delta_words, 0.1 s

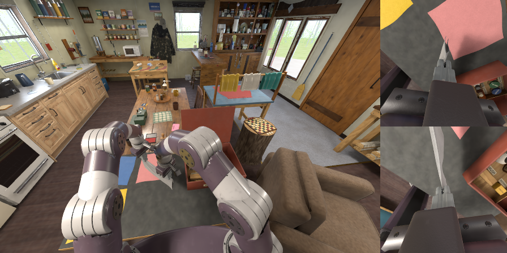R -118 646 361, 0 100 0, 54 0 84, 3. L -277 643 472, 1 100 -1, 53 0 84, 2. Base. Camera 894, 0 63 77, 100 0 0

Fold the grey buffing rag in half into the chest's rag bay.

R right 0 tipaway 0 open 2 L right 0 close 2
